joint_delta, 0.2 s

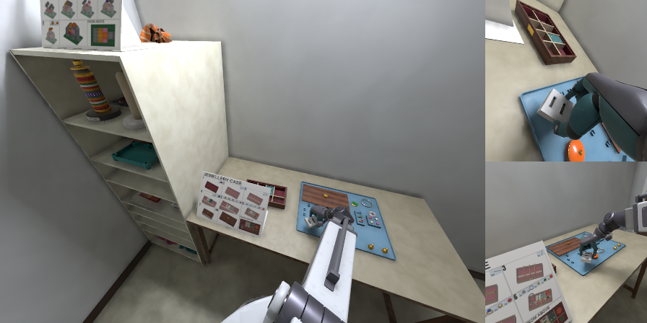R joints 52 71 23 37 -53 -70, 457 -358 82, 0 0 -100, 100 1 0, 26, tips 15 14 122, 15 77 123, 7 32 70, -8 29 64, -17 31 56. Torso joints 703. Base. Camera 37 151 934, 76 -17 -63, -22 -98 0

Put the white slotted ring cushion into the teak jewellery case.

R500500500500500500484t501519496i502480497m500500500r500500498l500500501 B500499500
